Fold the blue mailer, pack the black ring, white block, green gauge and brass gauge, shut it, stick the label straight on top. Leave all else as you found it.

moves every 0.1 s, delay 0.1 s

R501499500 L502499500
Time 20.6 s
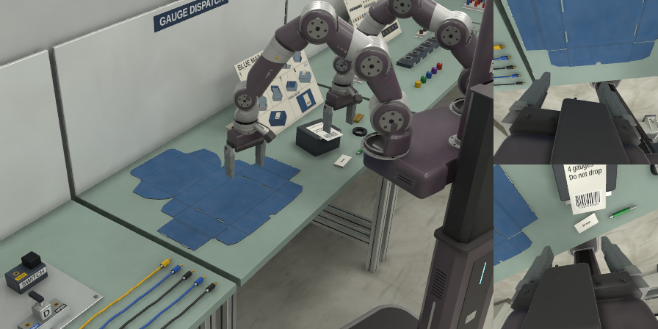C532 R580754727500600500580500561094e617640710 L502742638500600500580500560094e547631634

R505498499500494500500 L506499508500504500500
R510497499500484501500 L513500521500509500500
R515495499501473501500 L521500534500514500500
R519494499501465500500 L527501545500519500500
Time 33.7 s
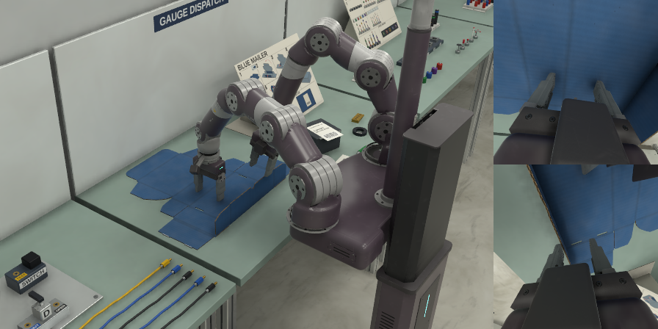C532 R516768684484598512432480571051e557650665 L474784674500600500588500452054e504680633

R510488499490552502500 L502457496500447500500
R512493503490554503500 L502460492499445500500
R514496505491554502500 L505468481499445499500
R515499505492553501500 L508477470500445499500
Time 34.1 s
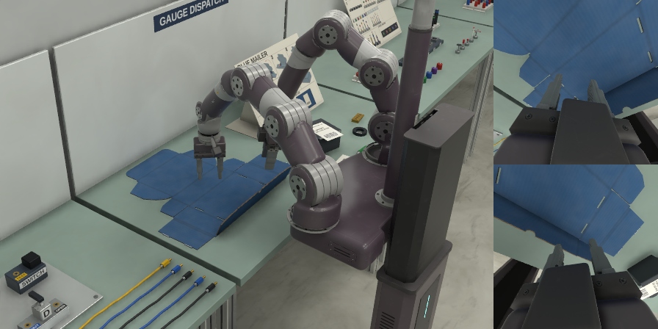C532 R521764685488599509496490599051e560647665 L475769672499600500598501521051e506670629

R515499504493553501500 L510487462500445499500
R515499504494554501500 L510494458499446499500
R515500505494554500500 L510497458499446499500
R515501506494554500500 L510499458499445500500
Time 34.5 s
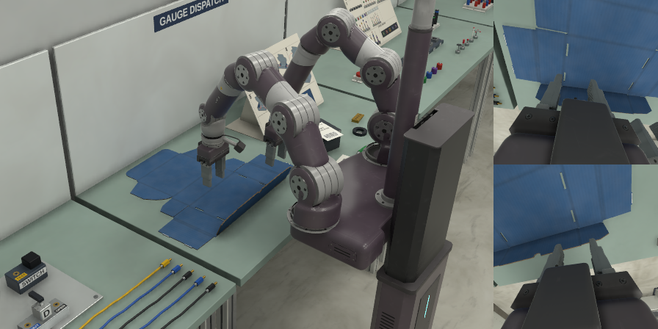C532 R527764688493600506571501570051e563646667 L479764656500600501550499587051e509658619

R515501505495554500500 L511499459499445500500
R515500505496554499500 L511498459499445499500
R515500505496553498500 L511498458499445499500
R514501505497552498500 L510499459499447499500
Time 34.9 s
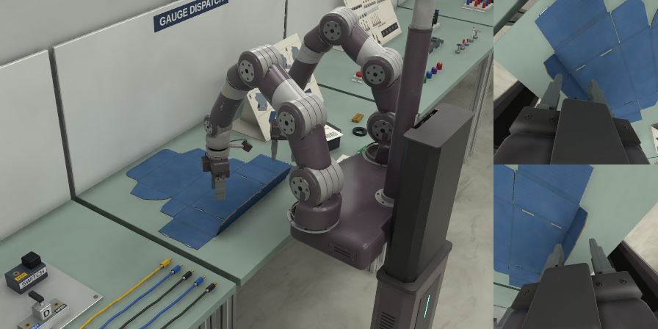C532 R534764691497600501599503484051e565646671 L484764636500600501459499591051e512649607

R512501504498543498500 L508499467499457500500
R509500503499530498500 L507499476499469500500
R505499501500516499500 L504499487499484500500
L502500495499495500500
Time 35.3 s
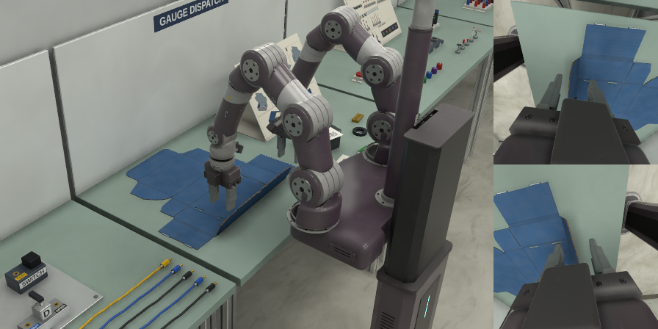C532 R538765692500600500580500440051e566646673 L487764625500600500421500561051e513646602

hold
hold
R500508503500499500500 L503515501500498500500
R499517506500498500500 L506530502500496500500
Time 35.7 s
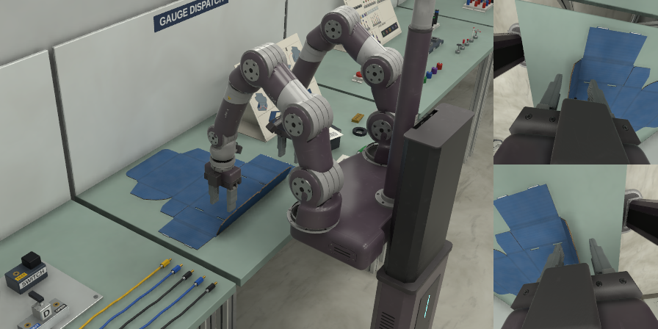C532 R538766693500600500580500440051e565647674 L487767625500600500420500560051e512648603

R498525509500497500500 L507534503500496500500
R498528510500497500500 L507529503500496500460
R499524508 L505517501500497500460
R500517505501498501500 L503504499501499501463
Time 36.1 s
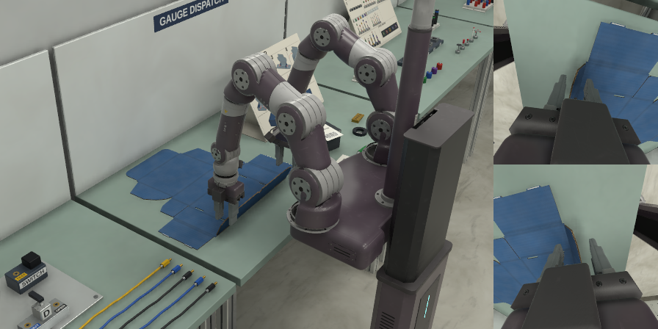C532 R537778697501600499582499443051e559656680 L489779627500600499416501555011e507656610

R501508502
hold
L501502499
R500500499500500500460
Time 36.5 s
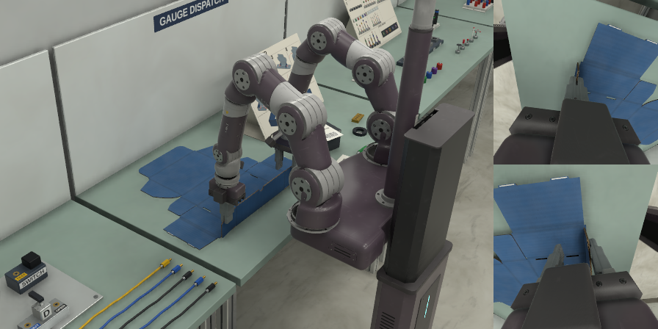C532 R537780697500600500583500444051e558658681 L489778627499600501416499555002e508656609

R500500499500500500460
R500499500500500500466
hold
hold
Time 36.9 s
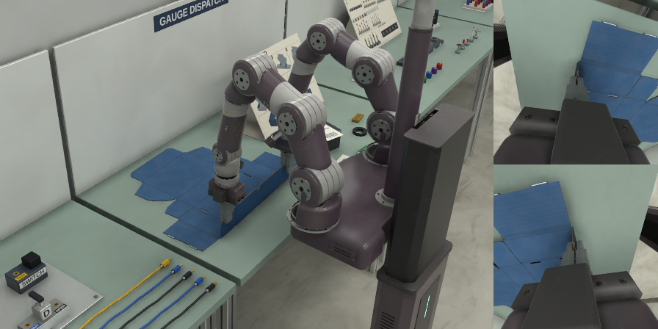C532 R537780697500600500583500444006e558658681 L489778627499600501416499554002e508656609

hold
L502502498499501499500
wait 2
R500498499
hold
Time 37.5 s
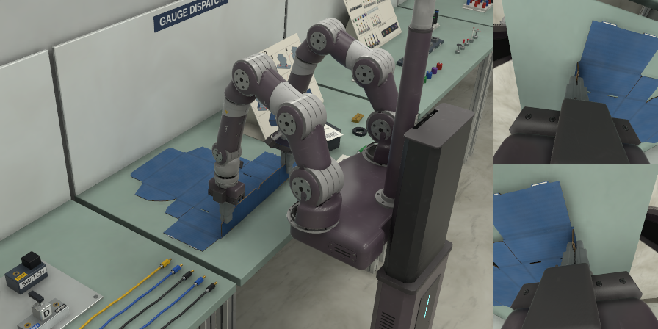C532 R537780697500600500583500444006e558658681 L489778627499600500416499554002e508656609

hold
hold
R493499504499491500500 L495502503500511499500
R485499508499479500500 L488502509500522499500
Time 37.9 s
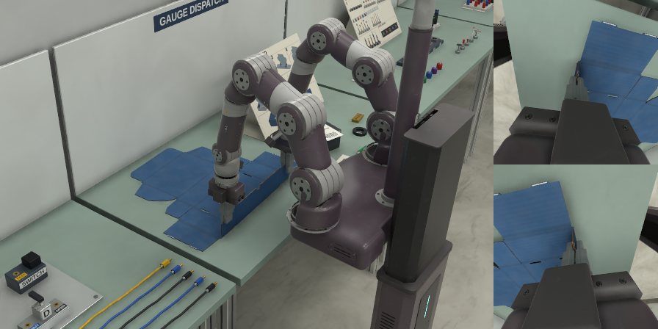C532 R537780698500600500584500446006e558658681 L489778627500600500417500556002e508656609

R480499508500466501500 L486503514500535500500
R479499505500455501500 L487503516500547500500
R479499500500448501500 L492503519501554500500
R478498496500445501500 L497503521501557500500
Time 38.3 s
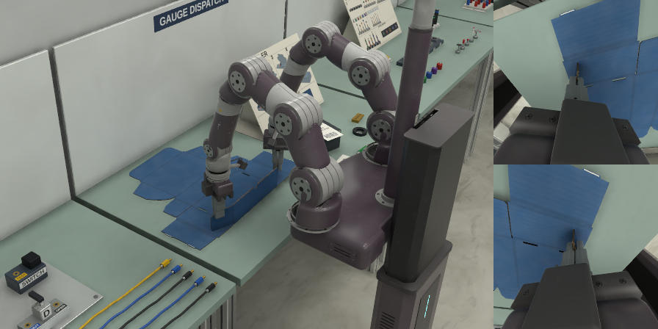C532 R527780701501600500599499511006e554661681 L482778635500600500471500596002e505659612

R478498491500444501500 L502503522500558500500
R480499487499444501500 L506503521499558500500
R484499483499444501500 L511503519499558500500
R489498481499444501500 L515503516500558500500
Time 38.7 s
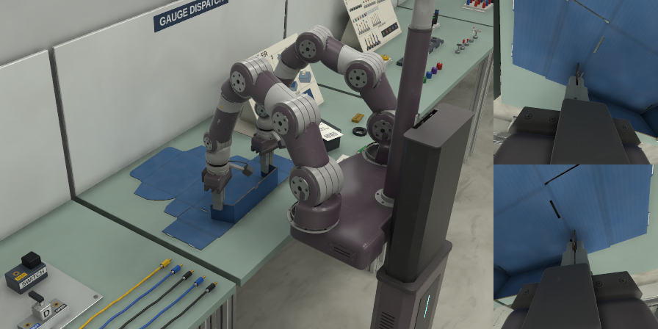C532 R518780695501600500556499583006e549663677 L484778645500600501555499584002e507661618

R494497479499443501500 L519503512500557500500
R498497477499443501500 L521503508499557501500
R502497478499445501500 L522503502498556501500
R506498481498449501500 L522504498498553500500
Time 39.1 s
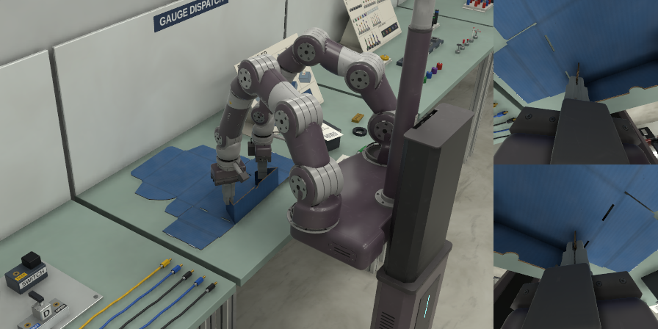C532 R517780686501600501474499597006e548662671 L492778650500600503599500514002e512660620

R507497487498461500500 L517504495497540500500
R506497494499479500500 L508505493497521501500
R501497506499511500500 L494505494497489501500
R497497516499539499500 L482505495497460501500
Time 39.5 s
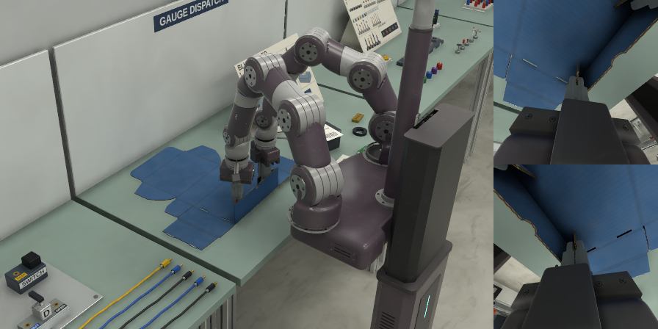C532 R517780683499600501452499588006e548661670 L496777650502600502599498490002e514660621

R497497522499553499500 L477505492497447502500
R501497524500556500500 L477505489497445502500
R505497523500555500500 L480504485498447503500
R508497519500550500536 L484503484498452503540
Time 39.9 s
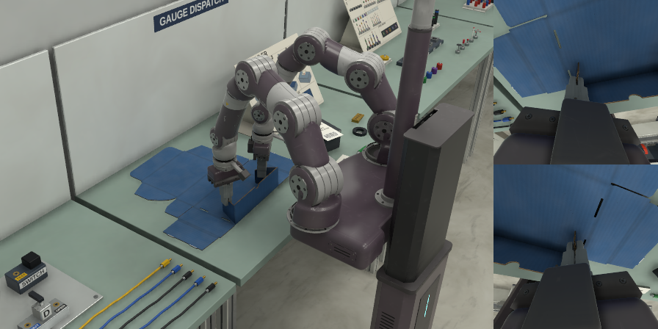C532 R517780693500600501532500595006e549663675 L486778647503600501575497566002e508661619

R507498511499530499500 L490503488499470503500
R503499504499510499500
hold
R502496499 L501495499
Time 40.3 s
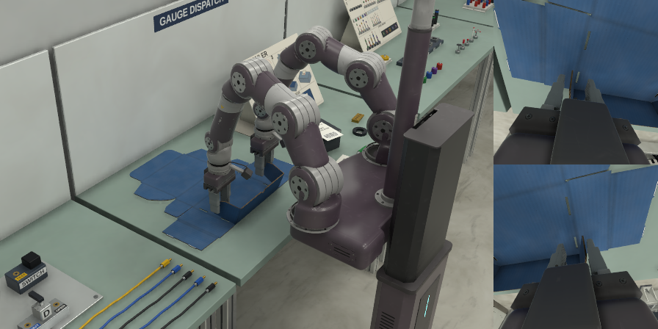C532 R518780696500600500556500583042e550663677 L484779644500600500555499584042e507662618

R501478499 L501477500
R499461501500500500540 L498461501500500500540
R492465511500500502540 L487466504501500501540
R483480522500500503537 L473481508502500501540
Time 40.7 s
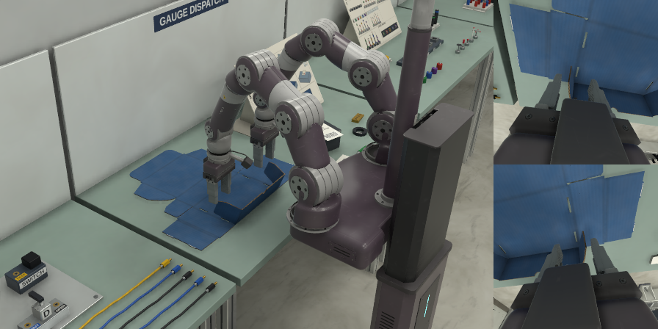C532 R517769697499600500556500583072e554657675 L483768645499600501555500584069e510655614

R474494531500500503500 L462494512503500501500
R471502534500500503500 L457502514503500501500
R471504535501501504500 L457505514503500502500
R473504533501501505500 L460504513504500503500
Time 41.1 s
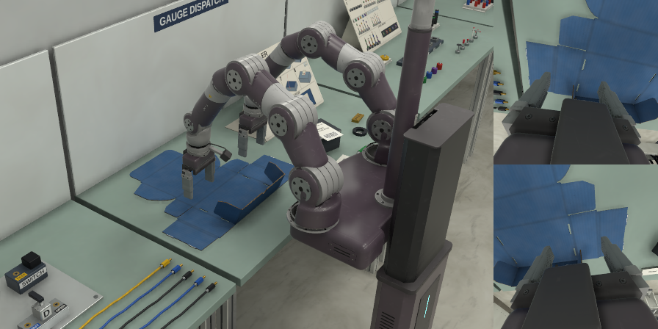C532 R504767712494600500556503583094e550663683 L463767651498600505555497583094e501660614

R480503526501500504500 L468502510
R486501519501500503500 L477502506503499502500
R492500510 L488501503
L497499501
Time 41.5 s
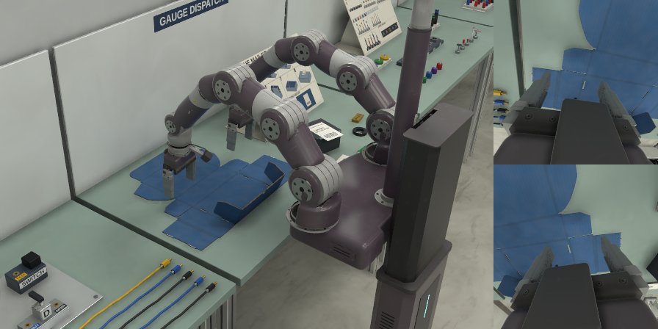C532 R497768721491600500556505582094e548669688 L452768654496599509554495584094e496666615

hold
hold
hold
hold
R500511501499500499500 L500507501499501499500
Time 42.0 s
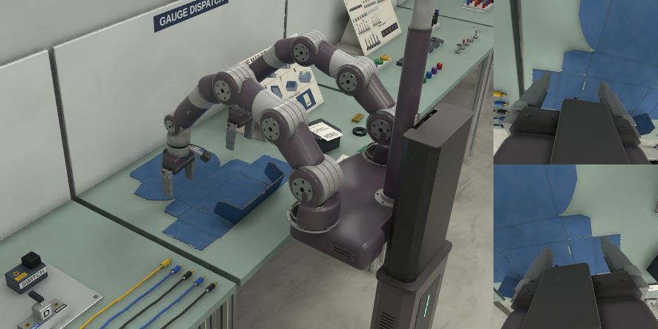C532 R497768721490600500556505582094e548669688 L452767654495599509554495584094e496665615

R500524501498499497500 L499516502498501498500
R499536501497499496500 L499524504498501497500
R499540501497500496500 L499528504498502497500
R501535500498500497500 L500530502498502497500
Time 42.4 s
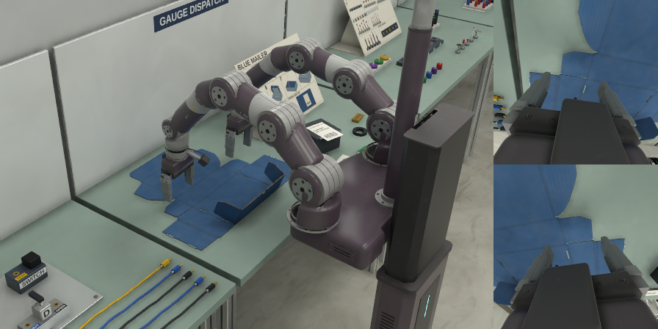C532 R497781722495600496556506583094e543682691 L452776655499600506556495583094e492675618

R501525500 L501529500498501497500
R501516499 L502523499
R501509499 L501516499
R501503499 L501511499
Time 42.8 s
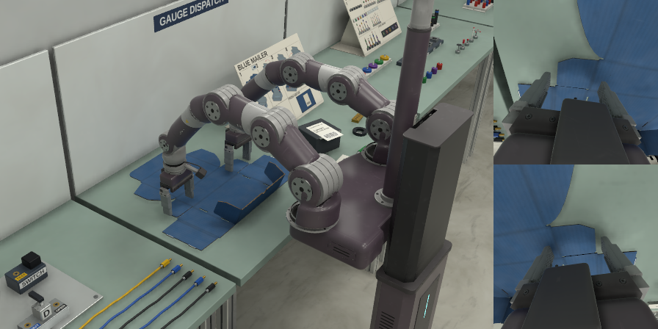C532 R497791722498600495556505583094e541689692 L451787656503600504557495582094e490683620

L501509500
R499501497 L502504503
R497501494 L504503505
R495501492 L506502508
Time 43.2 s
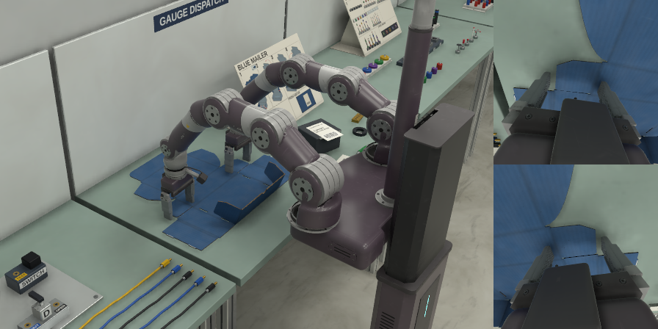C532 R496791721497600496556505583094e541689692 L452790656502600503556497582094e489686622

R495501492 L507502508
R497501494 L505502505
hold
hold
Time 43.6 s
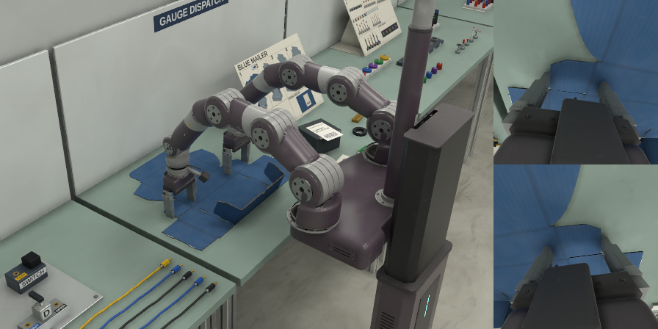C532 R495791720498600497556504583094e540689691 L453790658501600502557497582094e490686623

R498499495 L505499504
R498496495 L505496505503501498500
R498492494497500502500 L505492505504501497500
R497487493496500503500 L505487505504500497500
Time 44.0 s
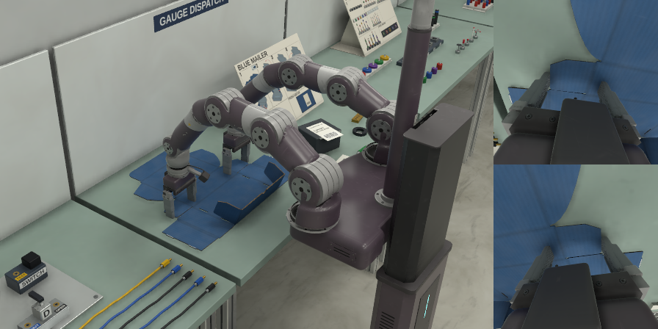C532 R495791720498600497556504583094e541688691 L453790658502600503557496582094e490684622

R497484492494500504500 L506483505505500496500
R496482491493500504500 L506482507506500495500
R495481490493500504500 L507481508507500495500
R493481489493500505500 L508481510507500495500
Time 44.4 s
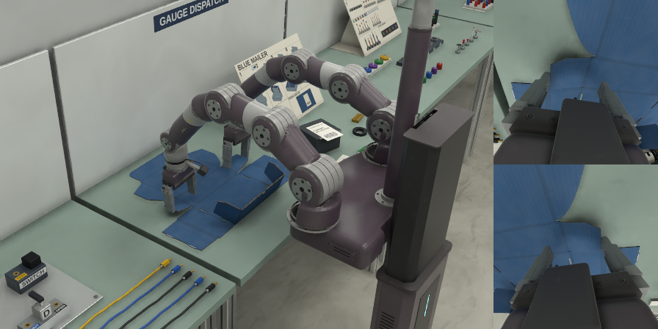C532 R495784719495600492556509582094e542684691 L453783659505600508557491582094e490681620

R492482487492500505500 L509482512507500495500
R495485490493500504500 L507484509506500495500
R507496509 L494495490503500498500
R519510525501500500500 L482510472499500501500
